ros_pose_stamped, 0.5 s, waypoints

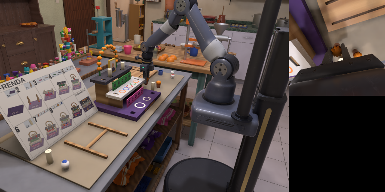R 527 -120 69, 0 0 -100, 0 -100 0, 29. Base. Camera 14 1088 595, 36 -83 -44, -91 -41 4
pose: {position: {x: 0.5272, y: -0.1203, z: 0.0686}, orientation: {x: -1.000, y: -0.001, z: 0.000, w: 0.002}}
gripper: {position: 0.0285}
base: {forward: 0.0000, left: 0.0000, turn_left: 0.000}

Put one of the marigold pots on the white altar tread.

pose: {position: {x: 0.5295, y: -0.0532, z: 0.1560}, orientation: {x: -1.000, y: -0.001, z: 0.001, w: 0.001}}
gripper: {position: 0.0247}
